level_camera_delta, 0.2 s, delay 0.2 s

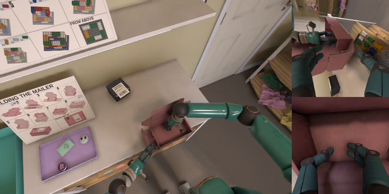R 156 871 288, -1 100 0, -91 -1 -40, 32, tips 0 -25 145, 12 24 147, -12 24 147. L 14 812 127, 60 43 68, -28 90 -33, 89, tips 0 54 146, 12 -53 147, -12 -52 147. Base. Camera 891, -1 87 49, 100 1 0

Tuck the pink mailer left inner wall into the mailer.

R503515500499500499497t500503500i500497500m500502501 L475499526501530499501t500501500i500500500m500500500 B500500500
